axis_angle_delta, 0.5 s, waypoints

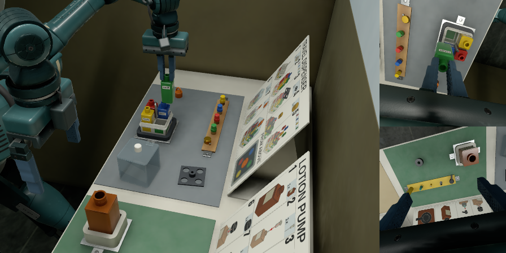R 371 -189 318, 0 0 -100, 0 100 0, 110. L 413 294 198, 1 0 -100, -100 -4 -1, 15. Base. Camera 681 -582 743, -18 76 -62, 97 23 1

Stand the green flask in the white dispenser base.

right position: 0.0 0.0 0.0
left position: -1.8 -1.8 -0.4; rotation: 0.11 0.25 -0.96 2.0; gripper: 0.8
base: 0.0 0.0 0.0
